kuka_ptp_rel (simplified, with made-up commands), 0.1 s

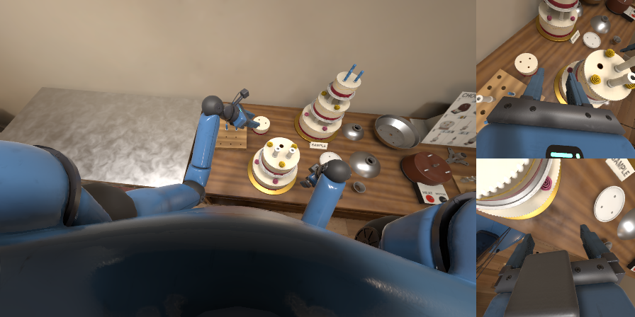R joints 17 -16 136 0 -105 -60, 356 -302 166, 24 -8 -97, 65 -73 22, 94. L joints -12 14 113 36 -92 143, 550 -14 287, 34 -67 -66, -88 -47 1, 44. Torso joints 710. Base. Camera 91 6 854, 42 5 -90, 11 -99 0

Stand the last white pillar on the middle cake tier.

L: PTP_REL {A1 1.92, A2 1.53, A3 -3.54, A4 0.29, A5 0.77, A6 -1.91}
